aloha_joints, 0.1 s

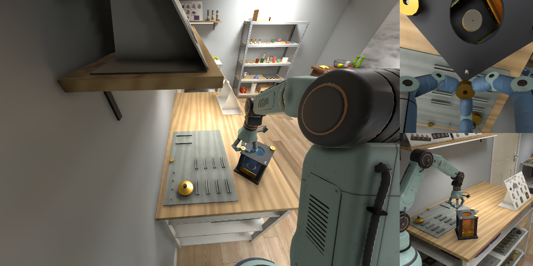R joints 6 22 99 1 54 -168, 491 -52 195, 0 0 -100, -95 31 0, 21, tips 0 -20 132, 15 8 132, -16 9 131. Torso joints 312. Base. Head -5 41. Camera 53 203 712, 75 -6 -66, -8 -100 0
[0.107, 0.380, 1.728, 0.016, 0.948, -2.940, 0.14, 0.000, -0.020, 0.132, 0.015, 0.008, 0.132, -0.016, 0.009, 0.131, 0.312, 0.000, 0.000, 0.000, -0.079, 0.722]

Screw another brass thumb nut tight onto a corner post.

[0.107, 0.382, 1.725, 0.014, 0.950, -2.936, 0.04, 0.000, -0.015, 0.129, 0.008, 0.004, 0.129, -0.009, 0.005, 0.128, 0.312, 0.000, 0.000, 0.000, -0.078, 0.722]
